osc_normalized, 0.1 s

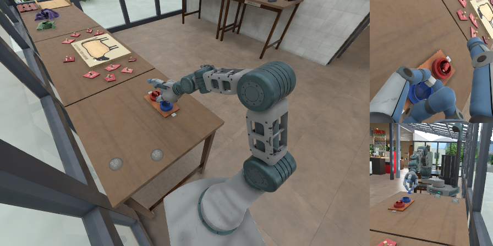R 618 111 118, 59 46 -67, 62 -79 0, 9, tips 0 -15 159, 93 0 158, 0 14 158, 24 0 98. Base. Camera 12 144 651, 59 -16 -79, -26 -96 0

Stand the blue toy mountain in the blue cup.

[0.021, -0.037, -0.055, 0.006, -0.006, -0.020, 1.00, 0.000, 0.000, 0.000, 0.000, 0.000, 0.000, 0.000, 0.000, 0.000, 0.000, 0.000, 0.000, 0.000, 0.000, 0.000]
